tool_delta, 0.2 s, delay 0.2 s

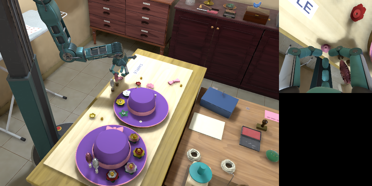R -73 952 1204, 0 100 0, -23 0 -97, 20, tips 0 -18 136, 15 9 137, -16 9 136. Base. Camera 1001, 4 68 74, 100 -5 0

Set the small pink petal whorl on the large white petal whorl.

R501501536500500494501t500501500i499500500m501500500 B500500500
